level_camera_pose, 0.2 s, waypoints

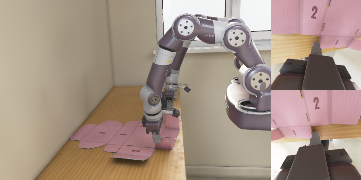R 149 493 1349, -10 95 -30, 27 32 91, 0. L 61 493 1059, 9 95 31, 28 -33 90, 0. Base. Camera 554, -1 25 97, 100 6 0
R537623587490595470527532591000 L515623515509595531528467590000 B500500500

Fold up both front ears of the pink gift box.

R535623580492597475528526593000 L518623522508596525528474592000
